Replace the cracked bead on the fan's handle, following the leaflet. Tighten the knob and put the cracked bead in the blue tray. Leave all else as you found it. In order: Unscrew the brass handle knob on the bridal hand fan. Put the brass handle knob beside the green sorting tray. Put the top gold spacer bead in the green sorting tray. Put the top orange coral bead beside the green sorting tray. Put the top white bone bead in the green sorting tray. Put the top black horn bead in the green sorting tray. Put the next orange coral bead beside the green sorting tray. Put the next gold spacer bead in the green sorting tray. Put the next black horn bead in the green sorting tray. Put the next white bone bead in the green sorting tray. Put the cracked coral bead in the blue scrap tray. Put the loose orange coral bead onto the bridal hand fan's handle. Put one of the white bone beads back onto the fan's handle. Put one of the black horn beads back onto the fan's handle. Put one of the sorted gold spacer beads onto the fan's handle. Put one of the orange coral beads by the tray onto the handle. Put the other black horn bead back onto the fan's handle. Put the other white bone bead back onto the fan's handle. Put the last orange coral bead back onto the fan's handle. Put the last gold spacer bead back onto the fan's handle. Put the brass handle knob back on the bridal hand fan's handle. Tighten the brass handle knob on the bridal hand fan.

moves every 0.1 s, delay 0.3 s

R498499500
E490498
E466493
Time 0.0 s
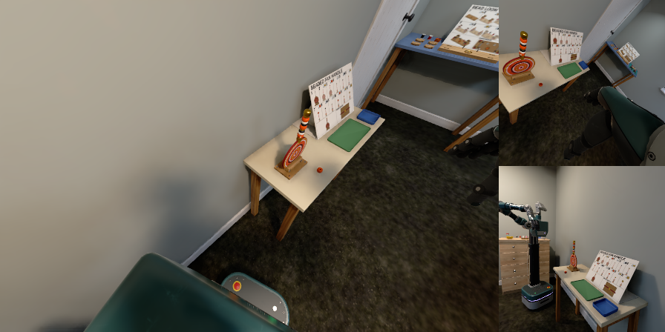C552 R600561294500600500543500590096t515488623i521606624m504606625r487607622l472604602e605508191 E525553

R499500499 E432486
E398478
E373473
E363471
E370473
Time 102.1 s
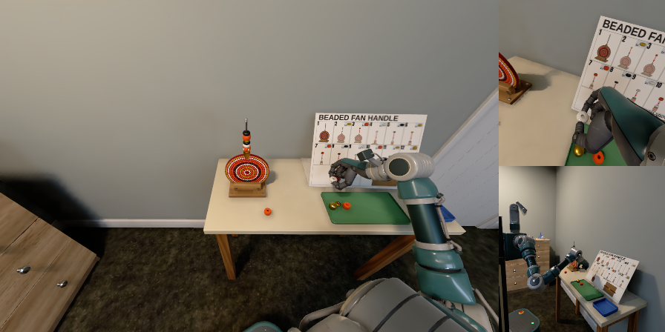C542 R576613351457590500502501600010t518529607i518563608m507545563r490542556l478542551e597613254 E475542

R530527493
R520518495
R511511497
R504504498
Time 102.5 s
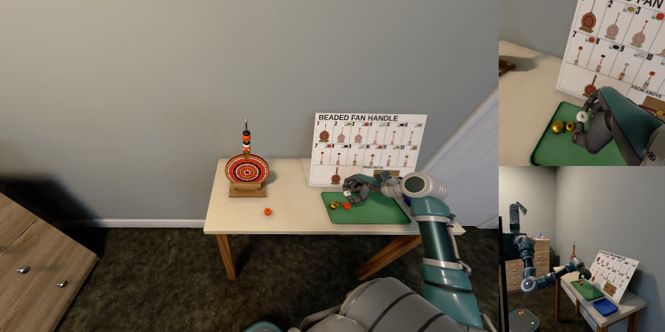C542 R591627347457590501502500600010t518529607i518563608m507545563r490542556l478542551e595615248 E475542

R501501499
hold
hold
hold
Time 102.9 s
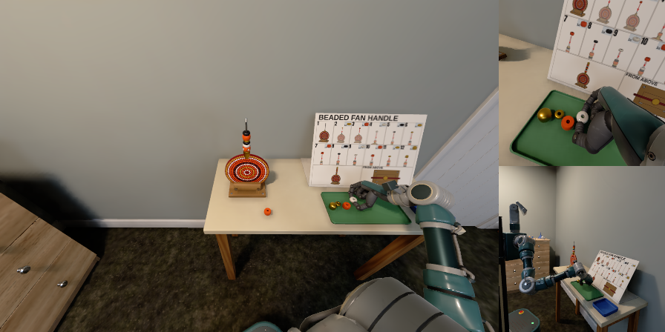C542 R596631346457590501502500600010t518529607i518563608m507545563r490542556l478542551e595615247 E475542

R499501500
R499504500
R499505500
R499505499
R499505499
R499505499
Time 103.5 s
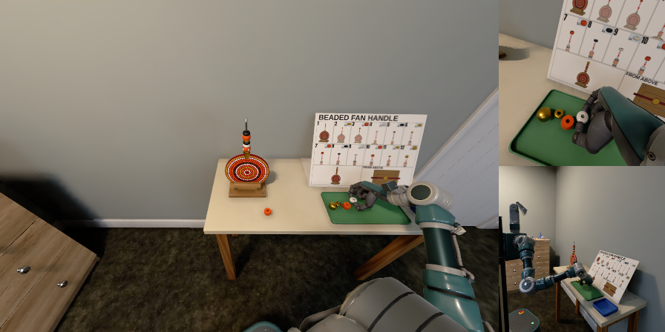C542 R596632346457590501502500600010t518529607i518563608m507545563r490542556l478542551e594616247 E475542

R500505500
R500505500
R499505500
R499505499
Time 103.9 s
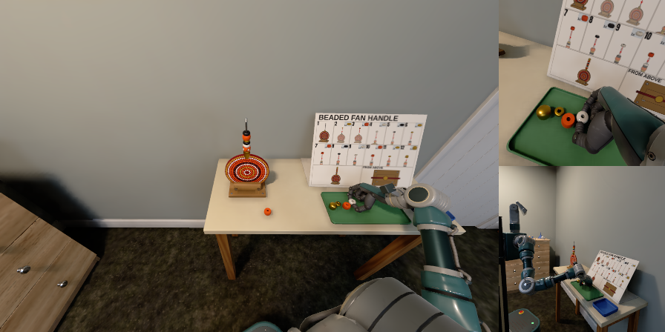C542 R596635346457590501502500600010t518529607i518563608m507545563r490542556l478542551e594616247 E475542

R499499499
hold
hold
hold
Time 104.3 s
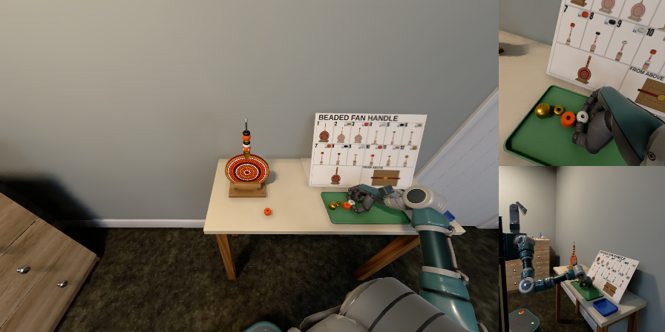C542 R596636347457590501502500600010t518529606i518563608m507545563r490542556l478542551e593617247 E475542

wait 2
Rr500501500
R500499500500501500500t500501499i501497499
Rt500499500i500501500r500499500
R499498499r500499500
R499493499t500498500i500501500
R497487500t500497500i500502500
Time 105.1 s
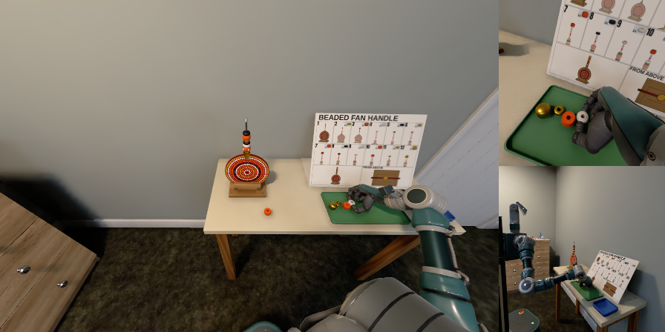C542 R596636346457590501503500600010t518529607i518564608m507545563r490543556l478542551e593617246 E475542

R490477503t499496500i499504500
R479469505t499493500i499507499m500499505r500500503l501498502
R467465508t499496500m500499506r500499504l500499503
R458467510m500500506r500499507l501498506
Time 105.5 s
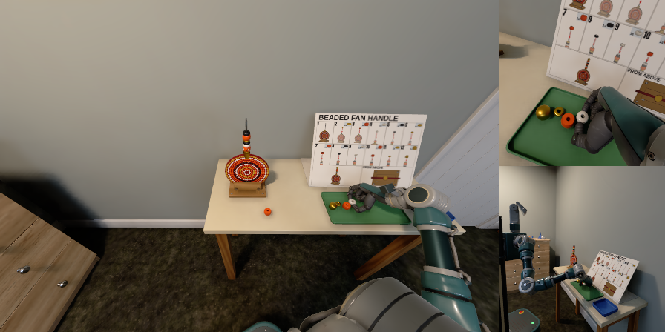C542 R595632347457590501503500600014t518526607i518566609m507545563r490542556l478542551e594616247 E475542

R454468511i500501500m500500506l500499503
R453468511m500499505r500499504l501498503
R454468511r500500502l501499503
R453468511m500500502r500500502
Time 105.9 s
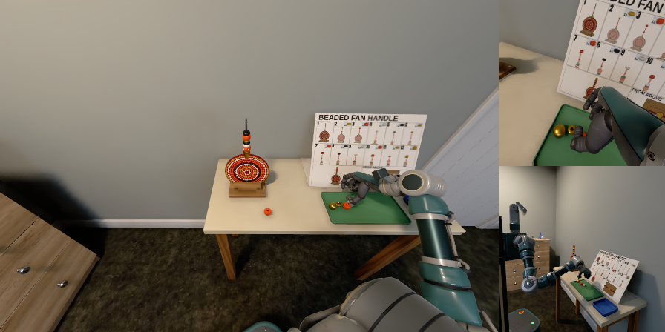C542 R582619350458591501503501600022t517521607i517572608m507544569r490541562l478540555e596613253 E475542

R453467511501499501500
R453467511l500501501
R454468511
R454468510
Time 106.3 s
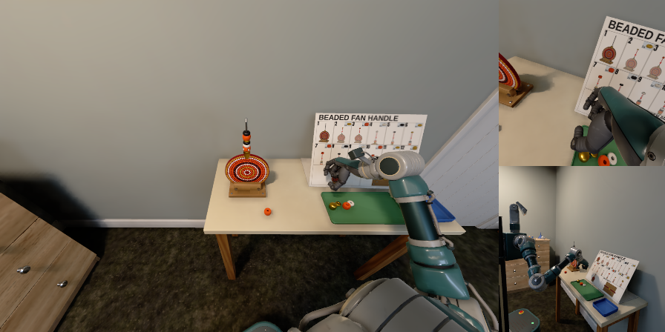C542 R563606354458591501503501600022t517521607i517572608m507544574r490540565l479539559e599608264 E475542

R453467510e508464537
R453467510500499501500
R457470510
R460473508
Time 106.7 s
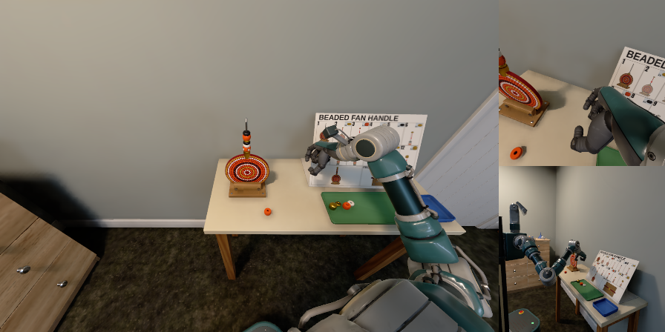C542 R545594359458591501503501600022t517522607i517572608m507544574r490541566l479539559e602596279 E475542

R464475507
R467476507e487482529
R469478507e475504532
R465479507
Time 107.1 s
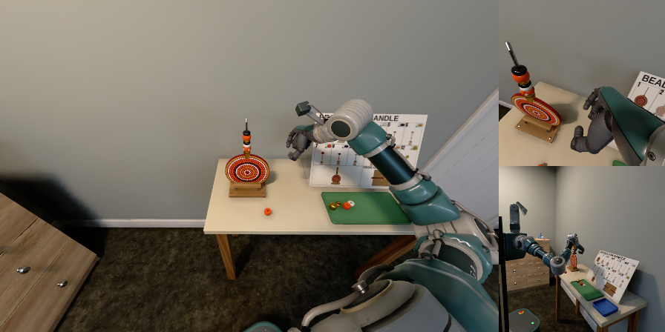C542 R528582363458591500503501600022t517522607i517572608m507544574r490541566l479539559e603577292 E475542

R460481506
R456484505
R457491503
R463497501
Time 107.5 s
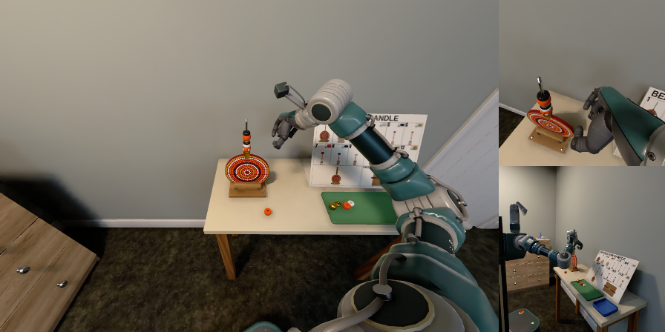C542 R515573366458591500503501600022t517522607i517572608m507544574r490541566l479539559e590579307 E475542

R474500499501500501500
R484500498
hold
hold
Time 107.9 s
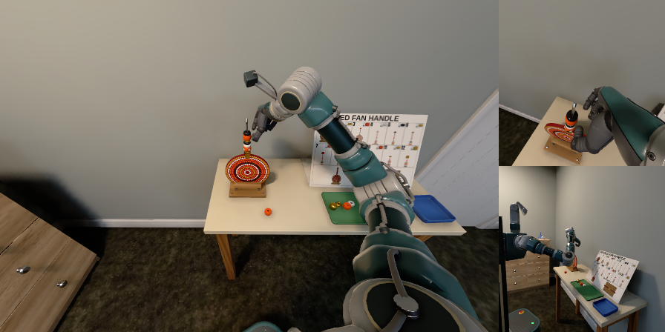C542 R500571367458591500503501600022t517522607i517572608m507544574r490541566l479539559e577581316 E475542

hold
hold
hold
hold
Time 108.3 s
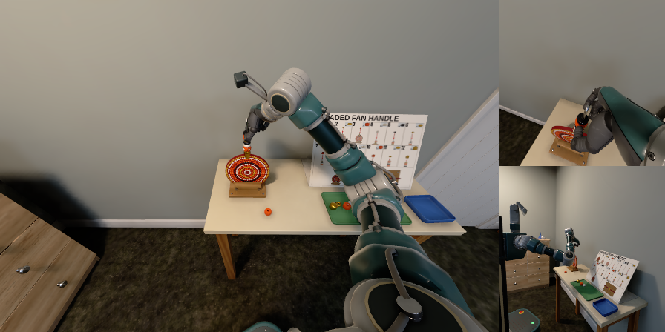C542 R497571367457590501503500600022t517522607i517572608m507544574r490541566l479539559e575581317 E475542

hold
hold
R500500498
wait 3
R499498499t500505500i500495500
R499498499500501500500
Ri501495500
Ri501495500
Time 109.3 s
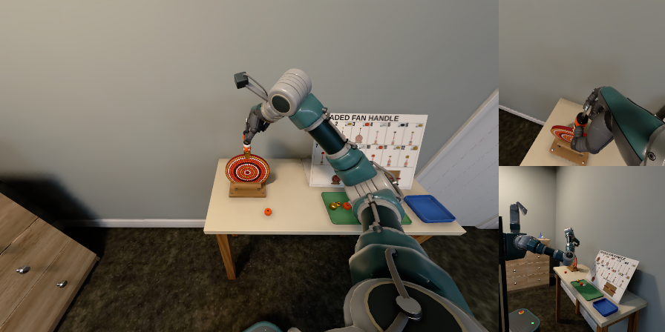C542 R497571367457590501503500600020t517522607i517571608m507544574r490541566l479539559e576581317 E475542

Rt501501500i501495500
Rt500497500i500495500
Ri500495500
Rt500500499i500499499
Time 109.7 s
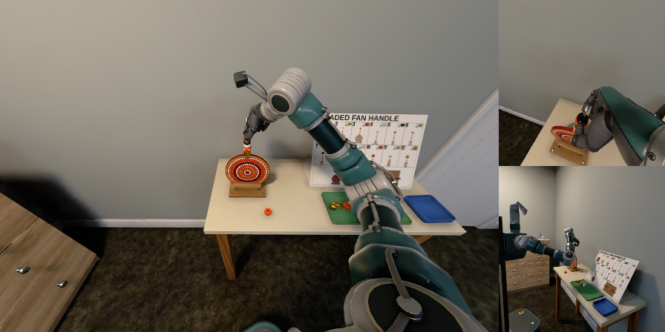C542 R497571367457590501504500600013t517526607i518564608m507544574r490541566l479539559e575581317 E475542

Rt500505499i500498499m500500499r500500499l500500499
R500498499t501507498i501497498m500500497r500500497l500500497
R499492499i501496498
R499485499t500505498i501494497m500500497r500500497
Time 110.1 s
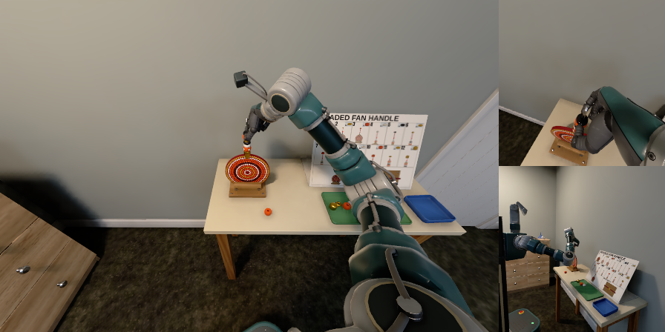C542 R497571367457590501503501600013t517525606i518562607m507544574r490541565l479539559e575581317 E475542

R499476499m500500497r500500497l501501498
R499469500m500500497l501501498
R499464500i501494498m500500497r500500497l501501498e490479511
R501465500m500500497l500500498e498473508
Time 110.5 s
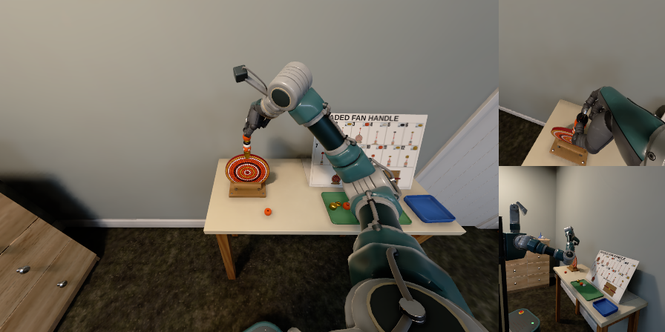C542 R497565367457590501503501600010t518528607i518562608m507544570r490540562l479540556e573579319 E475542

R512472498m500500497r500501497l500500498e508478501
R526482493e517492493
R540499489500501500500m500500497r499501498l500501498e532505481
R546516487
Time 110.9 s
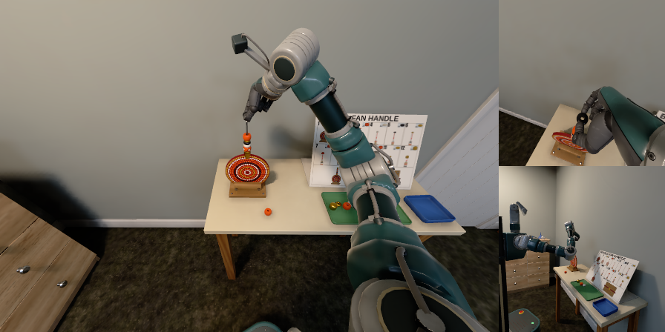C542 R499553367457590501503500600009t518529607i518562608m507544566r490541559l479540553e572570322 E475542

R546528488
R541531489500501500500m500501499r500501499l500501499
R533528490
R526522492500501499500
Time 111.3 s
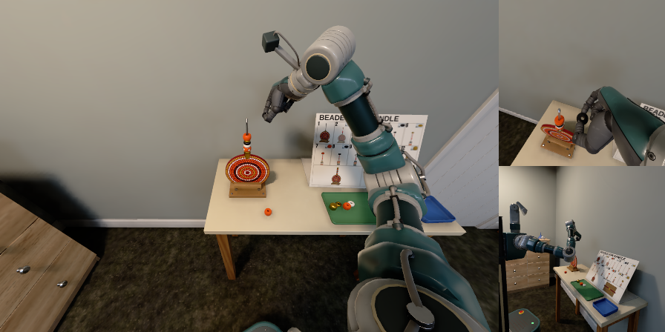C542 R516557363457590502504500600009t518529607i518562608m507544563r490541557l478541552e588573311 E475542

R521518493500501499500e522500471
R521518494e508523480
R528524493500501500500e499546480
R537531491499502500500e493559475
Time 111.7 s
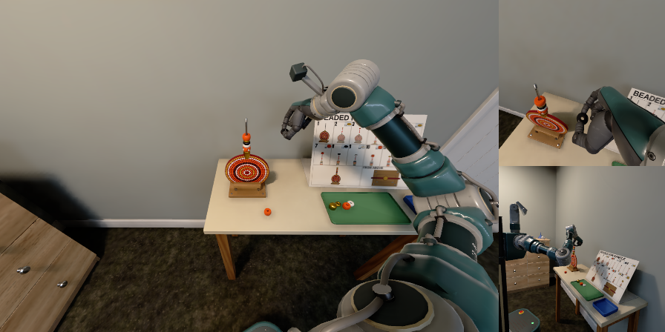C542 R528567360458591503506500600010t518529607i518562608m507545563r490542556l478542551e603571295 E475542

R542535488499503499500
R544537488
R544537488500502499500
R544538488500502499500
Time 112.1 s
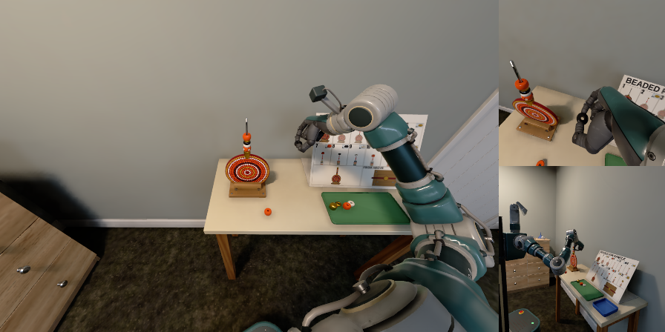C542 R541579357457590503508500600010t518529607i518562608m507545563r490542556l478542551e601592285 E475542

R543537488500502499500
R543537488499502499500
R543537488499502499500
R543537488499502499500
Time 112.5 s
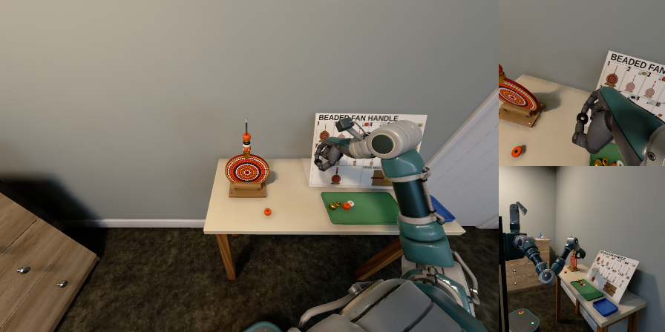C542 R559594353457590504510500599010t518529607i518562608m507545563r490542556l478542551e597609270 E475542

R543537489500502499500
R543537489500502499500
R543537488500502499500
R542536488500502499500
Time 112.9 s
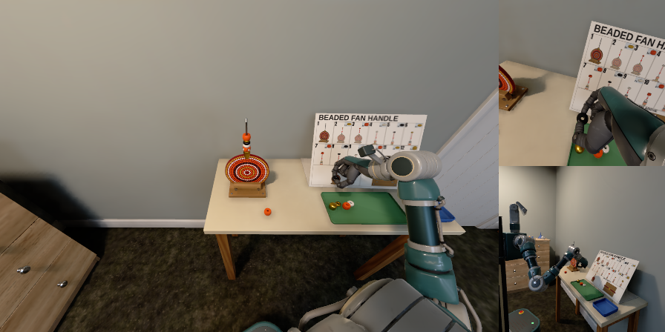C542 R576609349457590505513501599010t518529607i518562608m507545563r490542556l478542551e593617257 E475542

R539534489
R536531490500501499500
R527523493
R518515495500501499500
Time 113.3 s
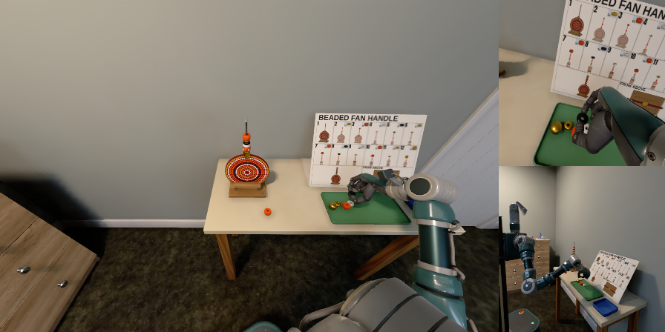C542 R593624345458590506515500599010t518529607i518562608m507545563r490542556l478542551e590620248 E475542

R508507498
hold
hold
hold
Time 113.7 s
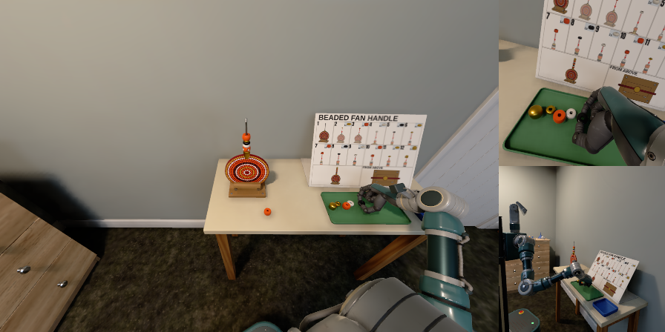C542 R602631343458591507516500599010t518529607i518562608m507545563r490542556l478542551e589620246 E475542

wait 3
R499499500
hold
hold
R499500500
R498501500
R498503500
R498505500
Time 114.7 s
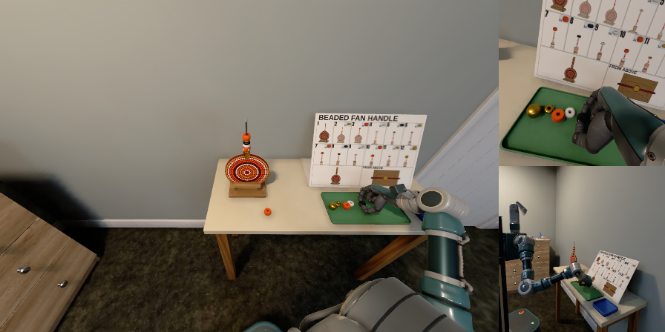C542 R602631343458591507516500599010t518529607i518562608m507545563r490542556l478542551e589620246 E475542

R499505500
R499505500
R499505500t498504497r500501500
R499505500
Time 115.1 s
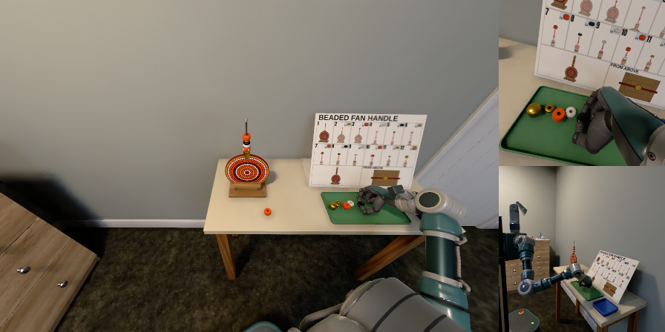C542 R601633343458591507516500599010t518529607i518562608m507545563r490542556l478542551e589621246 E475542

R499505500
R499505500
R500506499
R499499500
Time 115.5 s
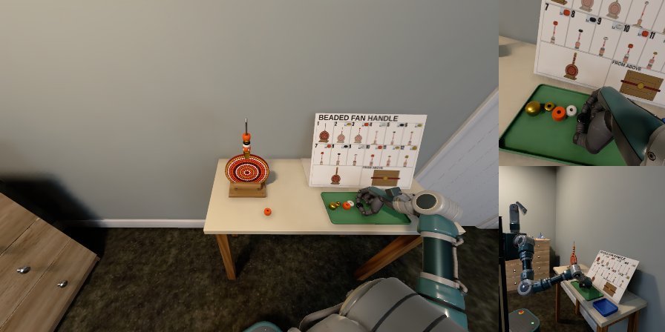C542 R601635343458591507516500599010t516529607i518562608m507545563r490543556l478542551e588621245 E475542

R499498500
R499499500
hold
hold
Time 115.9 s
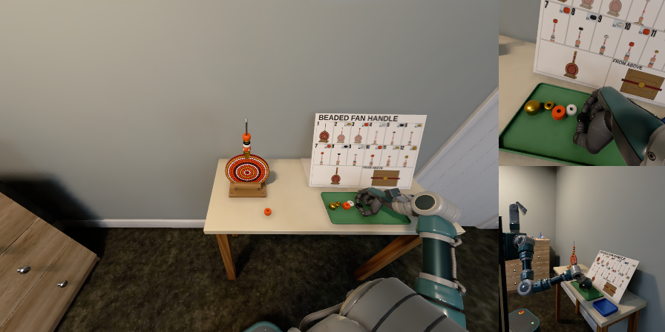C542 R601635344458591507516500599009t516530607i518563608m507545563r490543556l478542551e588621246 E475542

hold
R500499499500501500500t500502498i501494498
Rt500501499i500498499
R499499499500501500500t500499500i500501500
R499498500t500499500
R499493500t500498500i500502500
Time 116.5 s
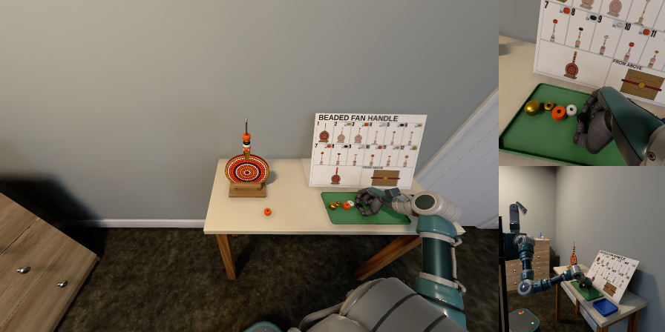C542 R602636343458591507517500599010t516529607i518563608m507545563r490543556l478542551e588621245 E475542

R497486500t500497500i500502500
R488476503t499495500i499505500m500500501r500500501l500500501
R477469506500499500500t500492500i499509499m500499505r500498503l500498503
R464467510500498500500t500494499i499507499m500499506r500497504l501497504
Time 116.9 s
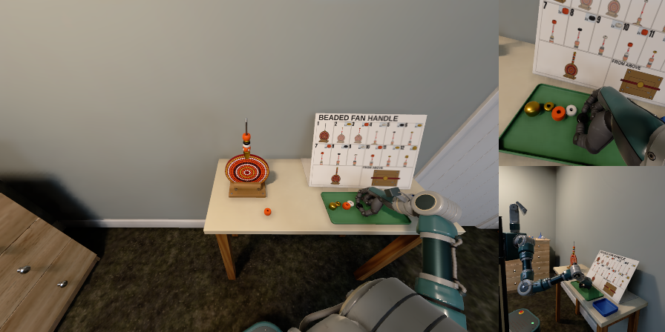C542 R601634343458591507517500599012t516528607i518565608m507545563r490543556l478542551e588621246 E475542

R456469512500498501500m500500506r500497504l500499503
R451470513500498501500t501500500m499500506r500499506l500500502
R451470513500498500500m499499505l500500502
R451470512500497500500m500499504
